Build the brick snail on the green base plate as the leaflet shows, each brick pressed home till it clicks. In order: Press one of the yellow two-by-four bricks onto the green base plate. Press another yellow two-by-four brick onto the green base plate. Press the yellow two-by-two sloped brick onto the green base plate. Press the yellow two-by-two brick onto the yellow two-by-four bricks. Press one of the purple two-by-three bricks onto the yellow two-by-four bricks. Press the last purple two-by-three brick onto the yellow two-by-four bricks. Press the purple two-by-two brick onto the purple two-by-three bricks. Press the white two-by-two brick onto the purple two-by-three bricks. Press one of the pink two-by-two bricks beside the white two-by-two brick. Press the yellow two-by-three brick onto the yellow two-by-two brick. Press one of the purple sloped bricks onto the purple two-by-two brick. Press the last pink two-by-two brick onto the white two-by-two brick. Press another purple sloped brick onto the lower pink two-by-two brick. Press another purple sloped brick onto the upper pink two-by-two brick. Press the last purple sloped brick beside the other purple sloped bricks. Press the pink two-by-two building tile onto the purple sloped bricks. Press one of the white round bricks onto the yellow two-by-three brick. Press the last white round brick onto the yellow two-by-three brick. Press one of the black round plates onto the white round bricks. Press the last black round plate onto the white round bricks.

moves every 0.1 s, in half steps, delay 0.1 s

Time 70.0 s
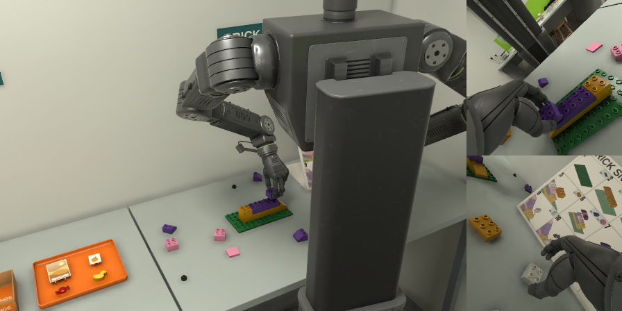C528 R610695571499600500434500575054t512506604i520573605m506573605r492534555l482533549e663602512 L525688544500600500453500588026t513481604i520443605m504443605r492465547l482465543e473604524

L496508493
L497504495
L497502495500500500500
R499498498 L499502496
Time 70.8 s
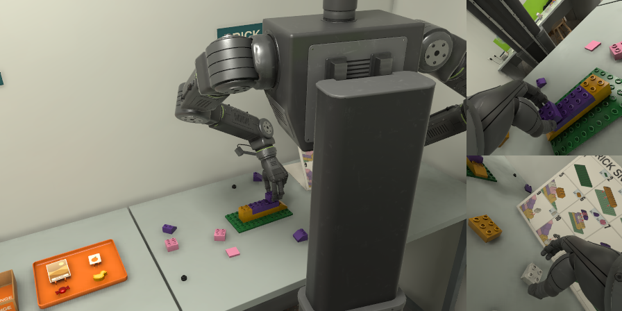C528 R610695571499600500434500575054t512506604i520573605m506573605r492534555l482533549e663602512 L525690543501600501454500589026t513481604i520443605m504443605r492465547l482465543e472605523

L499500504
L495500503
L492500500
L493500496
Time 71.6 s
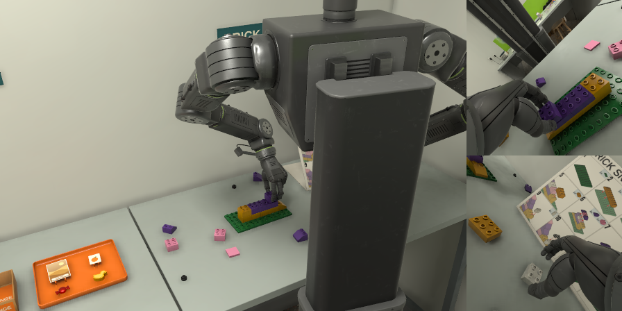C528 R610695571499600500434500575054t512506604i520573605m506573605r492534555l482533549e663602512 L525691544501600501454500589026t512481604i520443605m504443605r492465547l482465543e472605523

hold
hold
hold
R499510502501500498500t500504500i499497500m499497500 L499506498t502476493i498512497m500512496r500499500
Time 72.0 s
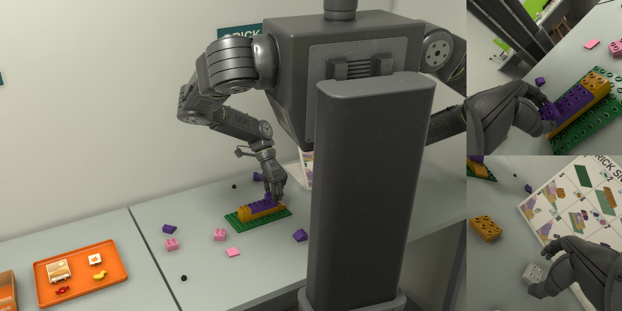C528 R610695570499600500434500575054t512506604i520573605m506573605r492534555l482533549e663602512 L525691544501600501454500589026t512481604i520443605m504443605r492465547l482465543e473606523

R501520504t500506500i499495500m499495500 L499504498t501492498i499504499m500504499
R501530504 L499502498t500501500i500499500m500499500r500501500
R501530502t500505500i500495500m500495500 L497496497t500501500m500499500r500501500
R500528500t500504500i500495500m500496500 L495474494t500501500i500498500m500498500
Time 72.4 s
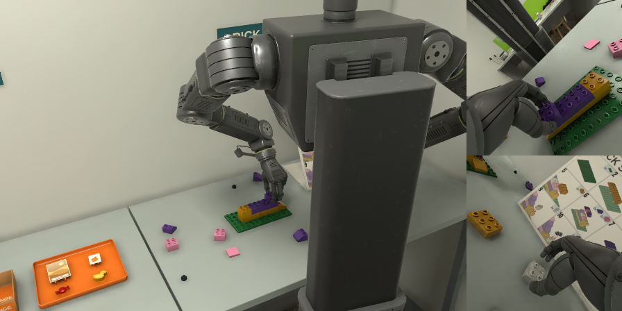C528 R610698571500600500434500575045t513511604i520568605m505568605r492534555l482533549e662604513 L525691544501600501454500589029t512483604i520442605m505442605r492465547l482465543e473606523

R500520500t500504500i500495500m500496500 L488448490t500502500i500498500m500498500
R499512498t500504500i500495500m500496500 L463432476t500505500i500494500m500495500r500500501l500500501e434454497
Rt500504500i500495500m500496500 L434432462t500509500i500490500m500490500l500501503
Rt500504500i500495500m500496500 L405452447500502500500t500510500i500488500m500488500r500501505
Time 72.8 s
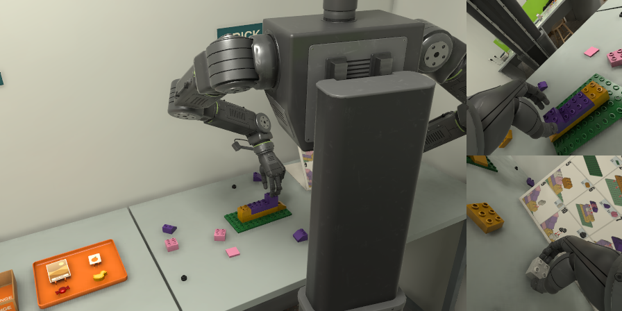C528 R611702572500600500434500575034t513515604i520562605m505563605r492534555l482533549e660606514 L522684542501600501454499589036t512486604i520437606m505438605r492465548l482465544e467602523

Rt500504500i500495500m500496500 L387472437r500501504l501502503
Rt500504500i500495500m500496501 L379490430498504501500t500503500l501501503
Rt500499500i501500500m500496501 L375498429m501499500r500500504l501501502e414472433
Rt500506499i500497499m500499499 L376502427498504501500e421468430
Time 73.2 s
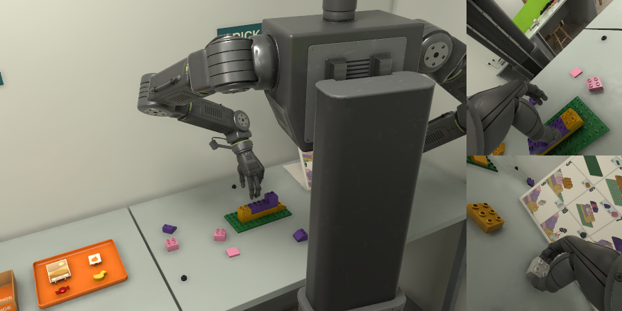C528 R610702572500600500434500575029t512517605i520558606m505559605r492534555l482533549e660606514 L504679532501600502455499589055t512495604i520427606m505427605r492466552l482467548e450596515

R499496498t502518495i499491497m500494497r500500498l501500499 L377504430l500500502
R489478495t503529490i498486496m500489495l501500498 L377506430498504501500
R474454488t503531489i498484495m500487495r500500497 L377508430
R447432480i498483495m500486495l500500498 L377508428498504501500
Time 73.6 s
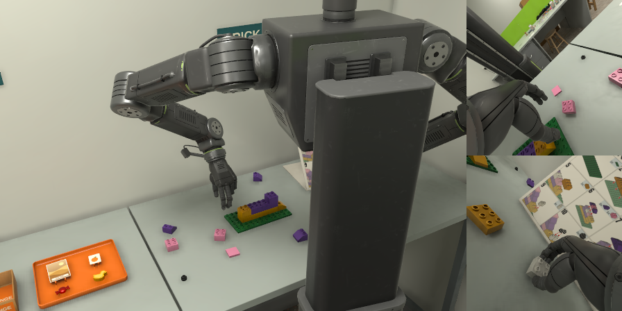C528 R609699571500600500434500575026t513520604i520558605m505559605r492534553l482533548e661605513 L481680519501600501457500590055t512494604i520427605m506427605r492466555l482467550e435590499

R425420471r500500498l500500498 L377510428
R402424465500502500500t504530489r500500498 L377516430499504502500e463474428
R389434459502506501500r500500498l500500498 L382524434e472480440
R380448456503508503500 L400542443
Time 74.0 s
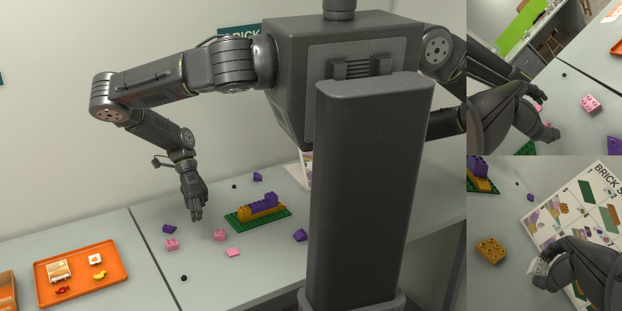C528 R597688567500600500434500575025t512519604i521557605m506558605r492534551l482533546e662606509 L463682509501600500458500591055t512494604i520427605m506427605r492466555l482467550e429587488

R376458455505510504500r500500498l500501498 L423556456499502502500
R374468454505510504500 L452564471
R372474453505512504500e420584468 L475558484
R370478453503512505500t505531488r500501499l500501499 L492540493
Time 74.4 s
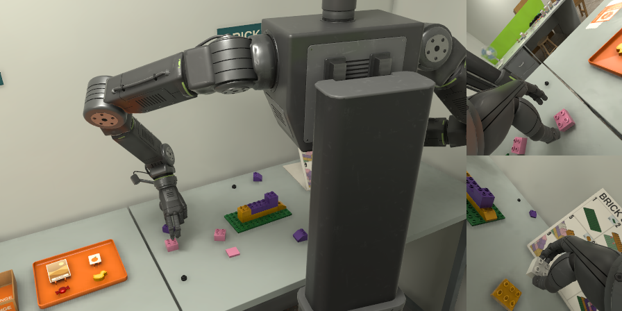C528 R574681558499600503439497579025t512519604i521557605m506558605r492534549l482534544e651620501 L450692501500600500459500591055t512494604i520427605m506427605r492466555l482467550e429589484

R368480452503512505500
R369482450501512502500
R369484450502512501500r499501499
R368486452500512500500
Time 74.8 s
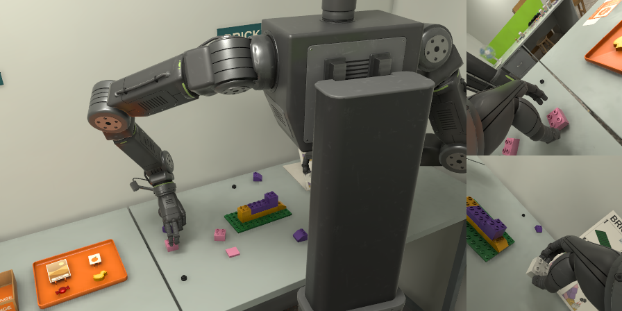C528 R555679552498600504444495583025t513519604i521557605m506558605r492535548l482535543e639630497 L450695501500600500459500591055t512494604i520427605m506427605r492466555l482467550e429591484

R367488456498512499500
R366490458496512499500
R369496463495510496500e365524491
R382510469495508496500e380512498
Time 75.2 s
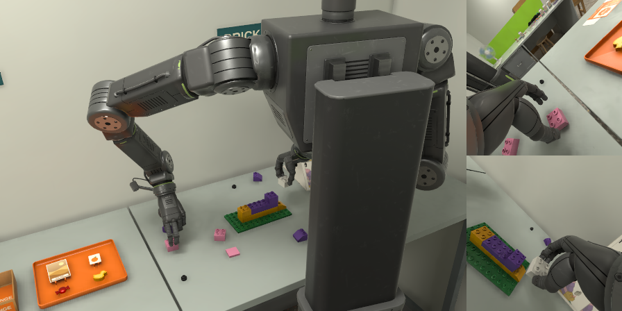C528 R533677544499600503450497587025t513519604i521557605m506558605r491535548l482535543e617639491 L450695501500600500459500591055t512494604i520427605m506427605r492466555l482467550e429591484

R401526477494506498500
R434540484496504499500
R463546491
R487534494
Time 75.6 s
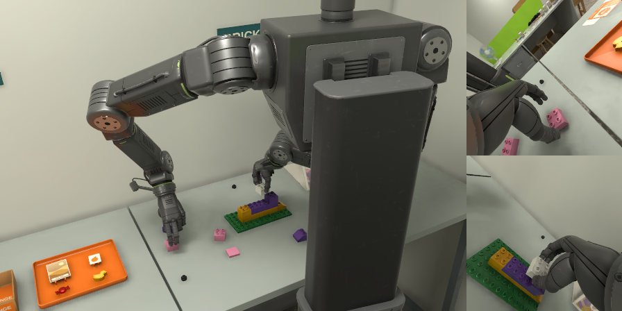C528 R517682541501600500453501588025t513519604i521557605m506558605r491535547l482535543e599641491 L450695501500600500459500591055t512494604i520427605m506427605r492466555l482467550e430591485

hold
hold
R502502499
hold
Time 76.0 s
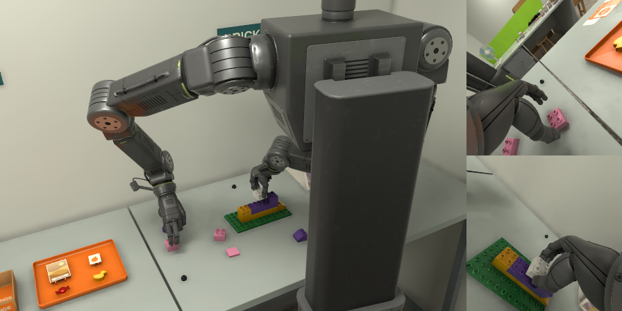C528 R516685540501600500453501588025t513519604i521557605m506558605r491535547l482535543e597640491 L450695501500600500459500591055t512494604i520427605m506427605r492466555l482467550e430591485

hold
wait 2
R504498501 L504498499
hold
Rt505530488m498486494r500501499 L504498499
